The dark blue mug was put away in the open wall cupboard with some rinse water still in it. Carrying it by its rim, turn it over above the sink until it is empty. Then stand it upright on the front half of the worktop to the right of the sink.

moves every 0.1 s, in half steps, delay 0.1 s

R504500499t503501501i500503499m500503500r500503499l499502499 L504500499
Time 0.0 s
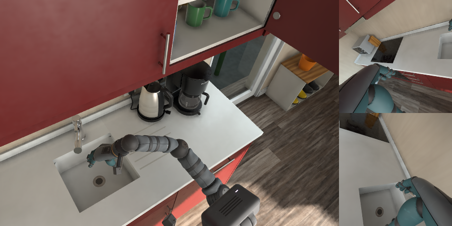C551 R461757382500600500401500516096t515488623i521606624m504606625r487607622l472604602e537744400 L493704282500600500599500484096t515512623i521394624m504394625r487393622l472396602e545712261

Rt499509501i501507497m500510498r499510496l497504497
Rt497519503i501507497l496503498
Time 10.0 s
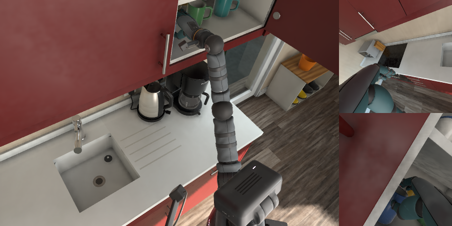C551 R520654472459577548467438571051t517551620i522614621m504618623r486617618l464621588e571691412 L493664282500600500599500484096t515512623i521394624m504394625r487393622l472396602e545672261

Rt500500499i499493503m500492502r501493503
Rt496499500i500494502m500486503r501487504
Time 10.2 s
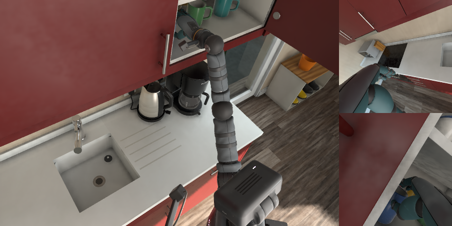C551 R520655472459577548467438571050t517551620i522614621m504618623r486617618l464621588e571691412 L493664283500600500599500484096t515512623i521394624m504394625r487393622l472396602e545672261

Rt493498501i500487505m500486503r500487504
Rt495502500i502487504m499486502r497486503
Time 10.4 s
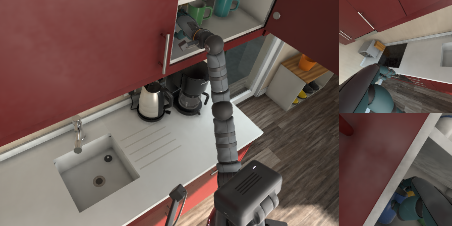C551 R520655473459577548467438571044t517550620i521608623m504611625r487610621l464621588e571691412 L493664283500600500599500484096t515512623i521394624m504394625r487393622l472396602e545672261

Rt502502500i503487503m498486501r495486502
Rt505501500i502486503m499486501r495486502
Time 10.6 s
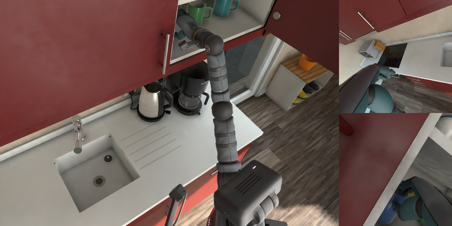C551 R519654472459577548467438571032t512550620i523596627m503599627r485601623l464621588e571691412 L493664283500600500599500484096t515512623i521394624m504394625r487393622l472396602e545672261

Rt506500500i500486502m500487500r496486501
Rt503500500i499486501m501487499r497486500
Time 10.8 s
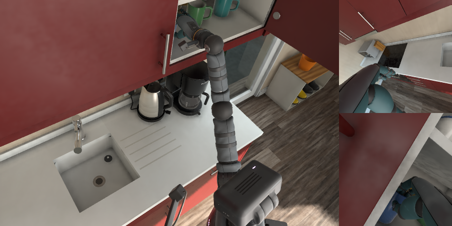C551 R519654472459577548467438571024t515551620i524588629m502592627r483593624l464621588e571691412 L493664283500600500599500484096t515512623i521394624m504394625r487393622l472396602e545672261

Ri499486500m501487498r499486500
Rt501501499i499486500m501487498r502487499
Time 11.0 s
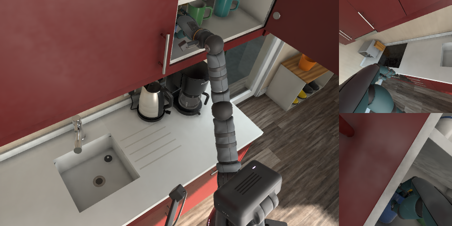C551 R520654472459577548467438571017t517550620i523581629m503584627r481585624l464621588e571691412 L493664283500600500599500484096t515512623i521394624m504394625r487393622l472396602e545672261

Rt500500499i499486499m500487497r505488498
Ri499486499m500488497r506488498
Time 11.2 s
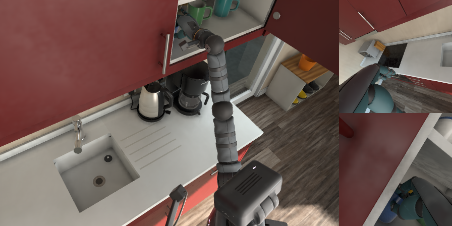C551 R520654472459577548467438571012t518548621i523575629m504575626r481577624l464621588e571691412 L493663282500600500599500484096t515512623i521394624m504394625r487393622l472396602e545672261

Rt499504497i499486498m500489496r505488497
Rt498509496i499487498m501490497r504488496
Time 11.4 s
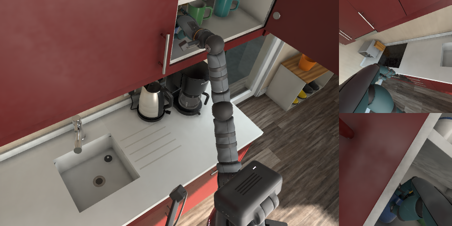C551 R520654472459577548467438571008t518546621i523570629m503567624r485571623l464621588e571691412 L493664282500600500599500484096t515512623i521394624m504394625r487393622l472396602e545672261

Rt498515493i499488498m501491497r502488496
hold
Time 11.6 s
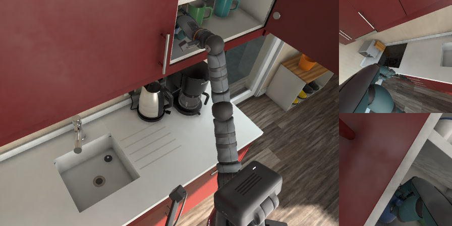C551 R520654472459577548467438571004t518544621i522566629m504560621r488564621l464621588e571691412 L493664282500600500599500484096t515512623i521394624m504394625r487393622l472396602e545672261

Rt500509497m500491497r499488495
Rt501516494m500491497r499489495
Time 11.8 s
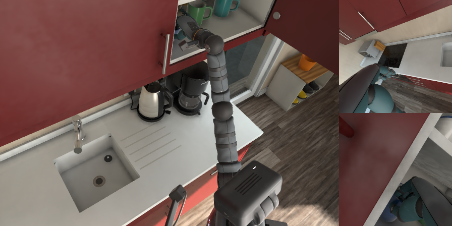C551 R520655472459578548467438571002t517544622i522565629m504557621r489559619l464621588e571691412 L493664283500600500599500484096t515512623i521394624m504394625r487393622l472396602e545672261

Rt501521492r500489494
Rt499523490m501496498r501489494
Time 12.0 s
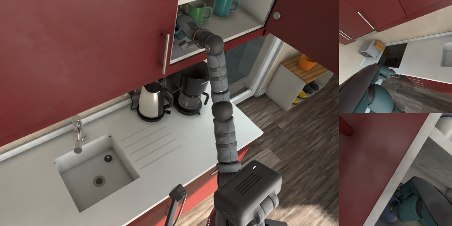C551 R520655472459578548467438571001t518543623i522564629m504554620r487554618l464621588e571691412 L493664283500600500599500484096t515512623i521394624m504394625r487393622l472396602e545672261

Rt497522490r502490494
Rt496521490i500490498r503490494
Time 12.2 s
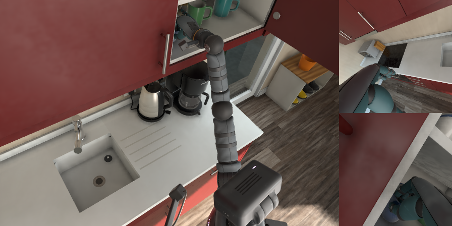C551 R520655473459578548467438571000t519544623i521565629m504553620r487552617l464621588e571691412 L493664283500600500599500484096t515512623i521394624m504394625r487393622l472396602e545672261

hold
hold
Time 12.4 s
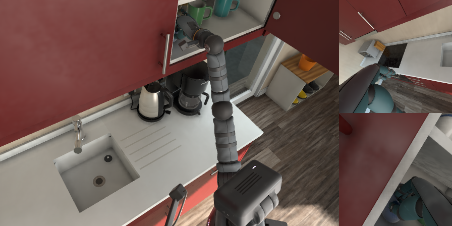C551 R520655473459578548467438571000t519544623i521566629m505553620r488551616l464621588e571691412 L493664283500600500599500484096t515512623i521394624m504394625r487393622l472396602e545672261

R507486488500498500500
R513476482499496499500
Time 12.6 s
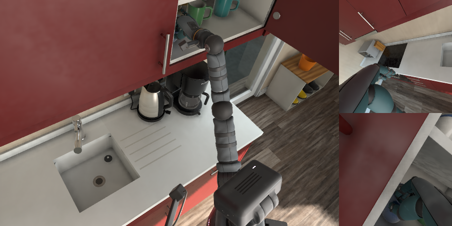C551 R520655473459578548467438571000t519544623i521566629m505553620r489550616l464621588e571690411 L493664283500600500599500484096t515512623i521394624m504394625r487393622l472396602e545672261

R521472475499494499500
R528476468500492500500t498520490r500491495
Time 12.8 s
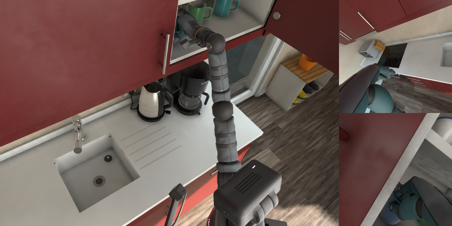C551 R521652471459579546465440572000t519544623i520566629m505553620r489550616l464621588e572687408 L493664283500600500599500484096t515512623i521394624m504394625r487393622l472396602e545672261

R541480459503488500500t497521490r501490494
R553488451504484502500t496521490r502490493
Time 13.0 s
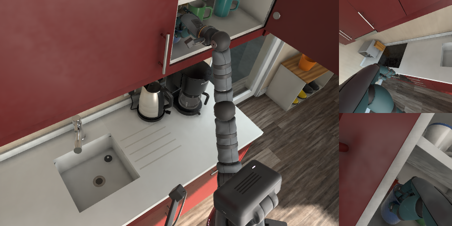C551 R523650468457579545463440571000t520544623i520566629m505553620r488549616l464621588e573686408 L493664283500600500599500484096t515512623i521394624m504394625r487393622l472396602e545672261

R567494437506480503500t494521490r501490493
R576502426504474504500t492521490m500497499r500490493
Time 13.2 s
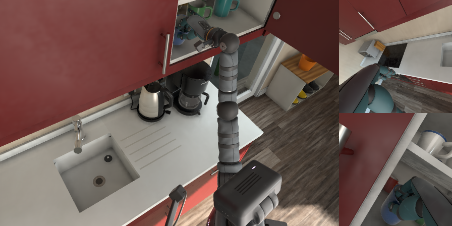C551 R530649462453578542458438567000t520544623i520566629m505552619r490548615l464621588e579690413 L493663283500600500599500484096t515512623i521394624m504394625r487393622l472396602e545672261

R572516413503468503500t491521489m500496498r500490493
R560534406501466501500
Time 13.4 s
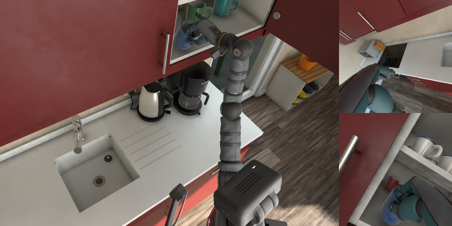C551 R538650454448576538453437561000t520544623i520566629m505552620r488548615l464621588e584694416 L493663283500600500599500484096t515512623i521394624m504394625r487393622l472396602e545672261

R537554405497466500500
R514568410494464497500
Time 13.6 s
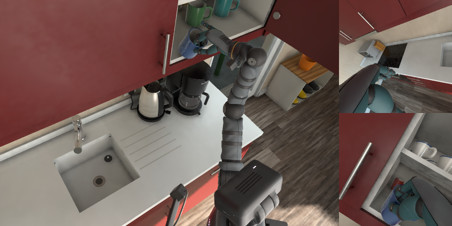C551 R544654443443575532446436555000t520544623i520566629m505551619r489547615l464621588e586700420 L493663283500600500599500484096t515512623i521394624m504394625r487393622l472396602e545672261

R494578415492464494500
R483582420490468493500
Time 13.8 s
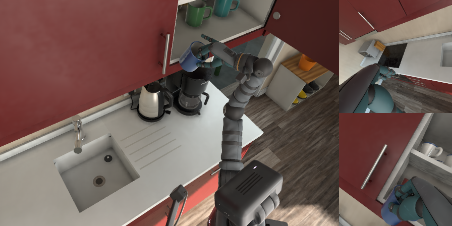C551 R544663434440577523439438548000t520544623i520566629m505551619r489547615l464621588e587707423 L493664283500600500599500484096t515512623i521394624m504394625r487393622l472396602e545672261

R476584424490470490500
R471586428492470488500
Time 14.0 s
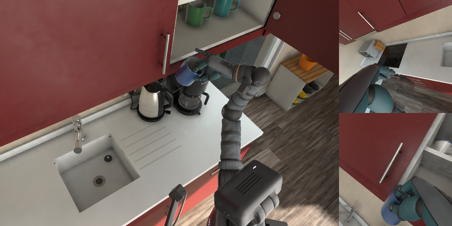C551 R542672425440579513432441543000t520544623i520566629m505551619r489547615l464621588e588713426 L493664283500600500599500484096t515512623i521394624m504394625r487393622l472396602e545672261

R466586431492470488500
R461586435490472490500
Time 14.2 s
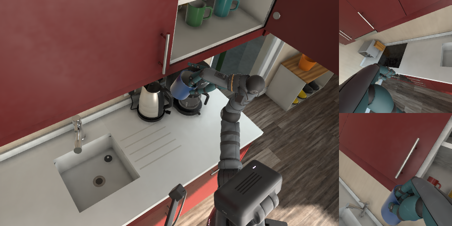C551 R539679420442581507426444539000t520544623i520566629m505551619r489547615l464621588e588716427 L493664283500600500599500484096t515512623i521394624m504394625r487393622l472396602e545672261

R457588439492474488500
R454590442492476488500t497520490r501493496
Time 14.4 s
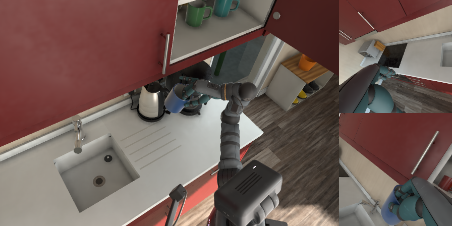C551 R535689413445584499421449532000t520544623i520566629m505551619r489547615l464621588e590723428 L493664283500600500599500484096t515512623i521394624m504394625r487393622l472396602e545672261

R451592447493476490500t496520490r501491495
R449592452493478490500t494520490r501490494
